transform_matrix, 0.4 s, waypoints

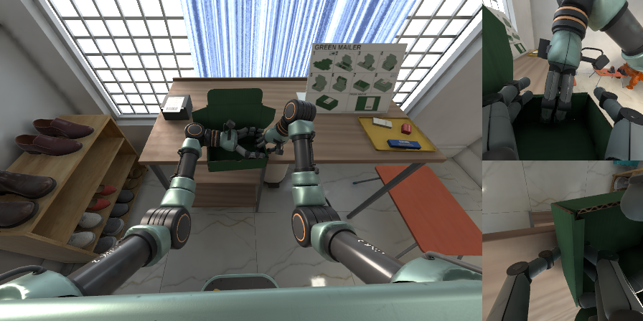R 589 -105 800, 16 36 -92, -3 93 36, 4, tips 0 -9 143, 12 11 144, -12 13 146. L 573 -88 865, -5 -99 -14, -100 5 2, 97, tips 0 58 146, 12 -57 146, -12 -55 146. Base. Head -2 52. Camera 123 -2 1341, 62 -2 -79, -3 -100 0
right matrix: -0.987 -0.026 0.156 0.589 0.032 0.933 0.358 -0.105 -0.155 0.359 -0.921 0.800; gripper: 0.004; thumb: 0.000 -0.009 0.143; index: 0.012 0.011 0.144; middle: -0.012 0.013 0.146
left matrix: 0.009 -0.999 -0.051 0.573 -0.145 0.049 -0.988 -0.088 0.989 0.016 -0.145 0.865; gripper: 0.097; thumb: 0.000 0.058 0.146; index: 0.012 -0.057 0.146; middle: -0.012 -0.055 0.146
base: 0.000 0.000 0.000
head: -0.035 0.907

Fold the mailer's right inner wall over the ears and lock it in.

right matrix: -0.990 -0.019 0.140 0.588 0.033 0.934 0.357 -0.107 -0.138 0.358 -0.924 0.793; gripper: 0.000; thumb: 0.000 -0.003 0.141; index: 0.012 -0.002 0.138; middle: -0.012 0.000 0.140
left matrix: 0.084 -0.994 -0.062 0.572 -0.177 0.046 -0.983 -0.086 0.981 0.094 -0.172 0.838; gripper: 0.099; middle: -0.012 -0.059 0.146
head: -0.035 0.909
